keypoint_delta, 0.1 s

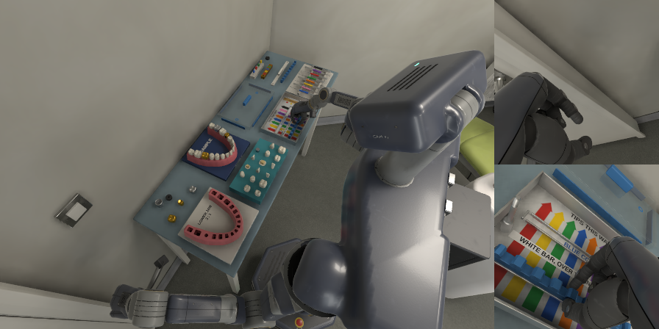R 255 998 893, 4 100 -2, -88 4 47, 4, tips 15 33 124, 15 61 126, 7 43 72, -10 40 64, -22 40 58. L -316 851 79, 0 100 0, 98 0 -22, 8, tips 15 -31 124, 15 -63 125, 6 -44 75, -10 -40 66, -21 -39 60. Base. Camera 1025, 0 84 54, 100 0 0

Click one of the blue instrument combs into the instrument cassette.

R504498499488502505496500500t500503500i500496499m500500502r500500502l500500501 L500500500505500499496500501t500501501i499499500m500500500l500500500 B500500500
